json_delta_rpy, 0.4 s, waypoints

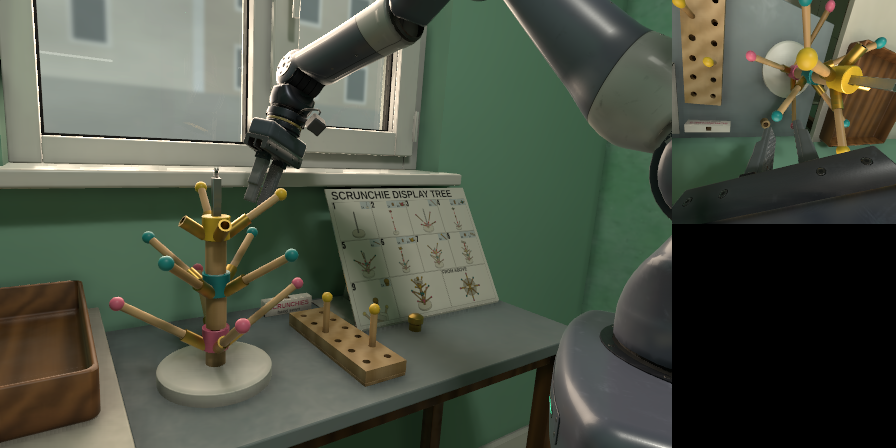R 655 -99 264, 14 32 -94, -2 95 33, 26. Camera 178 499 357, 47 -87 -17, -87 -48 5

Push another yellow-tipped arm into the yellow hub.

{"arm": {"position": {"x": -33.8, "y": -54.2, "z": -46.1}, "rotation": {"roll": -0.4, "pitch": -15.8, "yaw": 23.2}}}
